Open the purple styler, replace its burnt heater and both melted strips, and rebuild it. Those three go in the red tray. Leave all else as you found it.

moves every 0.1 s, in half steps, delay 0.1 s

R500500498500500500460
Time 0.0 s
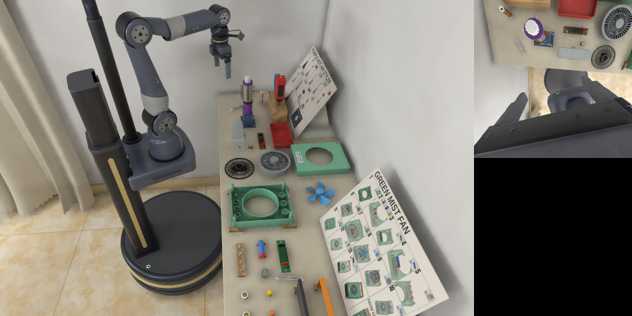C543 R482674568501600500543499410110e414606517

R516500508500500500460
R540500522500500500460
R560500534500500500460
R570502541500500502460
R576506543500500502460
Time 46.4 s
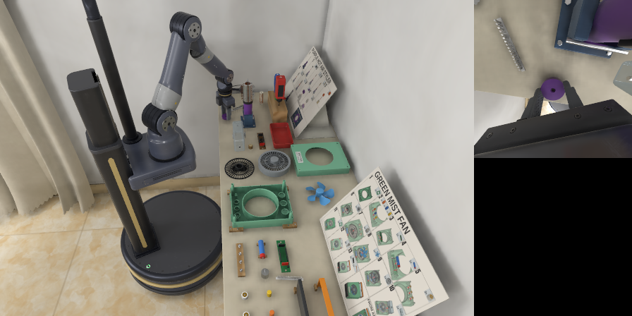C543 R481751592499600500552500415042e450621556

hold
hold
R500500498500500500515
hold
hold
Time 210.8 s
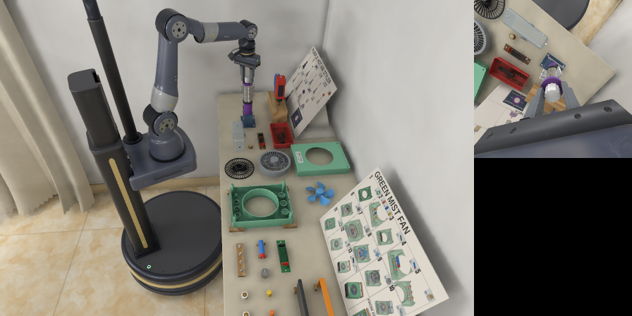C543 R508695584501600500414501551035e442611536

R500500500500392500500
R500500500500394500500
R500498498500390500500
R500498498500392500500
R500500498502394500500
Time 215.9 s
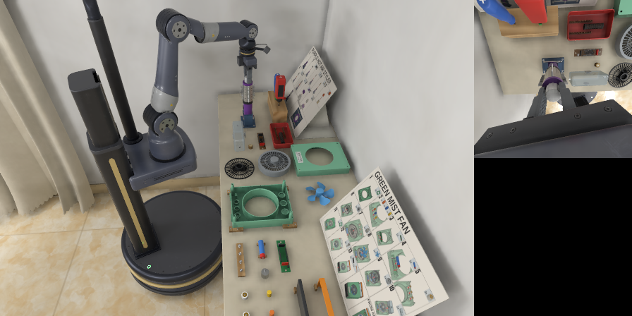C543 R509695584501600500523500403027e442611537

R494500498500604502500
R494500498502588502500
R496500498502562502500
R496500498502546502500
R496500500502540502500
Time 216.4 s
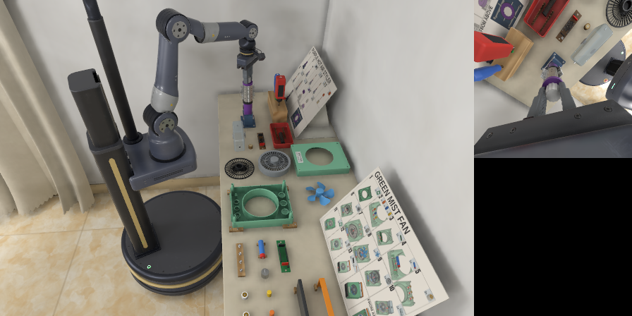C543 R509695583501600500447500415027e442611536

R496500500502538502500
R496500500502538502500
R496500500502538502500
R496500500502540502500
R496500500502538502500
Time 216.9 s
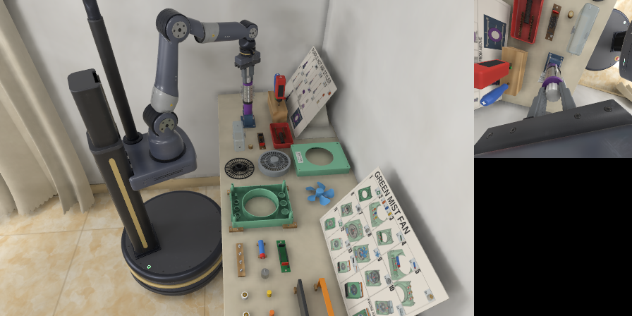C543 R509695583501600500419500441027e442611537

R496500500502538500500
R496500500502538500500
R496500500502538500500
R496500500502538500500
R496500500500538500500
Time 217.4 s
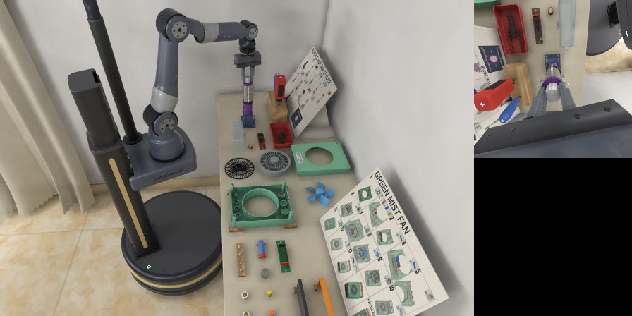C543 R509695583501600500403501474027e442611536

R496500500500540500500
R496500500500538500500
R498498498500494500500
hold
hold
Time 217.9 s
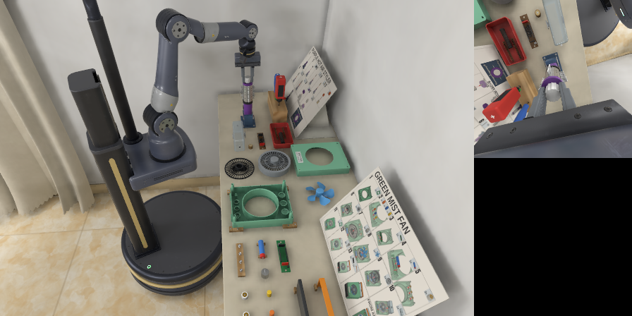C543 R509695583501600500400501492027e442611537

hold
hold
R498498500500498500513
hold
hold
R500500498
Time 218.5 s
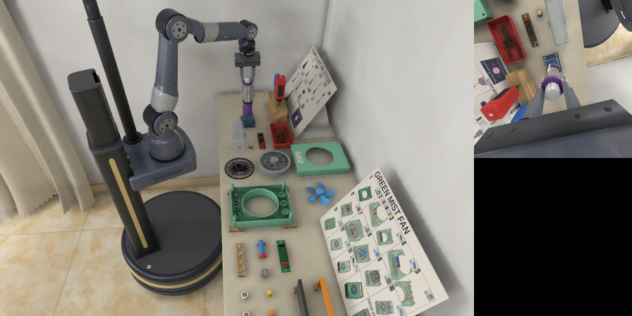C543 R508695584501600500400501491040e442611537

R500496498
R500476498
R500452498
R498432498
R500422498
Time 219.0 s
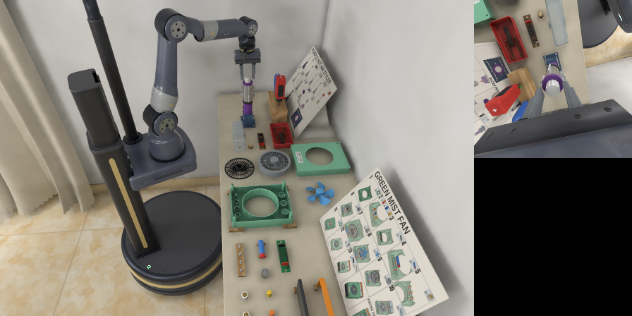C543 R509690584501600500400501490040e441611536

R500428498
R500446498
R500468500
hold
hold
